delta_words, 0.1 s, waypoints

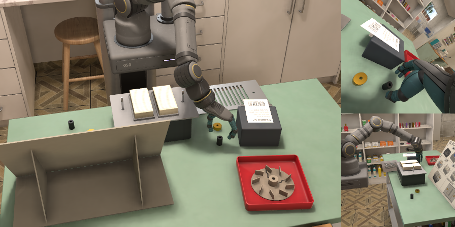R 148 916 1023, 0 100 1, 91 0 -41, 48, tips 12 9 104, 20 70 105, 6 70 106. Base. Camera 1748, 0 64 77, 100 0 0

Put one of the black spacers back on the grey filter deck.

R left 1 down 6 tipaway 0 close 2t500503500i500497500m500497500 B500499500
